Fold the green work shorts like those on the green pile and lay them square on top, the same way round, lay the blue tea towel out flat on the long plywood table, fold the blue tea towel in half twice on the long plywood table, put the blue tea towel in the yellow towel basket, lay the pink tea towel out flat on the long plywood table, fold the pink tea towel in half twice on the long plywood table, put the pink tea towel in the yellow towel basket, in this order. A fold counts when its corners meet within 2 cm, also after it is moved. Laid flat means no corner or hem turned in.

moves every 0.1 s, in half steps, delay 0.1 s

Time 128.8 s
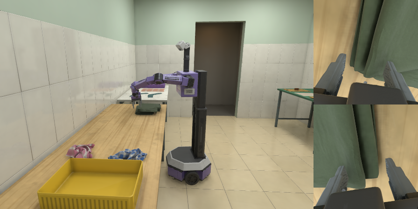C513 R443633821511599501401511492067e499563875 L445633776511599500599489508066e503550730

R508448501499500506505 L508448501499500506505
R518440503499500506500 L520440501499500506500
R530434503499500506506 L530434503499500506506e516446468
R542428503501500506500 L542428503499500508500
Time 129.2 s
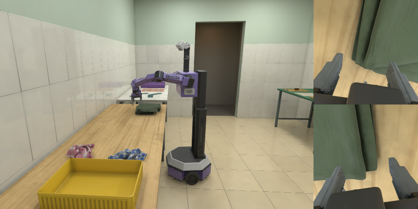C513 R443625821508600500401508492077e500560878 L445626776508600500599492508076e505544727

R554424505501500506505e520462548 L552422505499500508505
R564416505501500506500 L564416505499500508500
R572410506499500508505 L572410506499500506505
R576408507 L578408507499500506500
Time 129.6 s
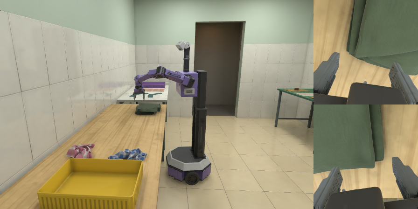C513 R450614822504600501400504492088e503553885 L452614777503600500600497509087e509533721

R578410507499500506500 L578412507e548430466
R566426505 L568426506499500504500e542446471
R550446504 L552446505
R530468503500500500500 L530468501
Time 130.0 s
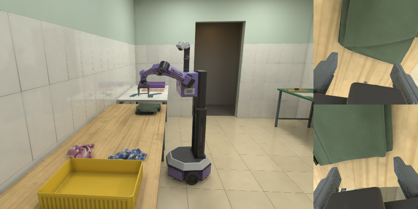C513 R462600823500600500400500492093e508545893 L464600778499600500600501509092e516522716

hold
R506494501 L504494501
hold
hold
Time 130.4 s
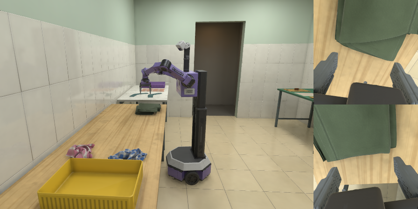C513 R465596823500600500400500492093e510543895 L468596778499600499600501509092e518519714

hold
R510502510 L512504488e503488484
R520504524 L523508471
R537508543 L543516449
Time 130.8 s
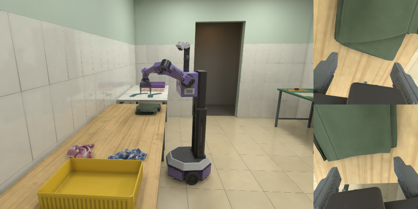C513 R466596824500600500400500492093e510543895 L469596777499600499600501509092e518519714

R551510555 L558520431
R562510565 L569524418
R565510570 L571524415
R567510572 L572526411e556508410
